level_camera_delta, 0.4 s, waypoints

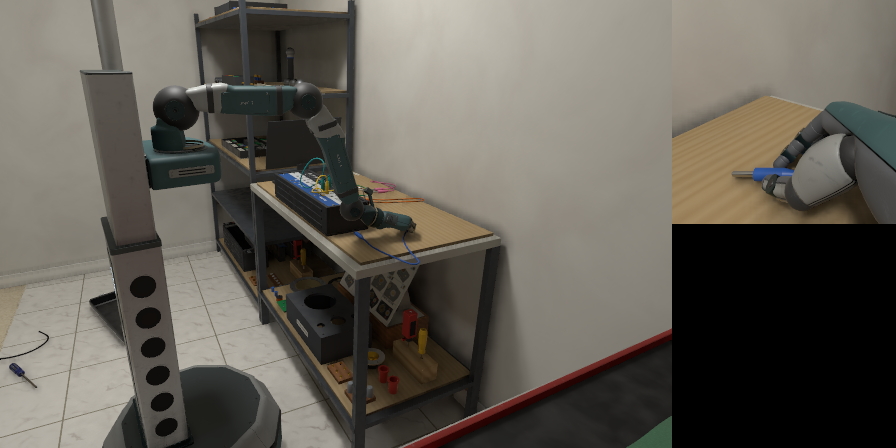R 246 535 1399, 45 57 68, 85 -6 -52, 1, tips 17 36 123, 16 60 125, 6 45 63. Base. Camera 1339, 0 35 94, 100 0 0

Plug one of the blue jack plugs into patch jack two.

R494472497500501500499t501518493i504481492m500500500 B500500500
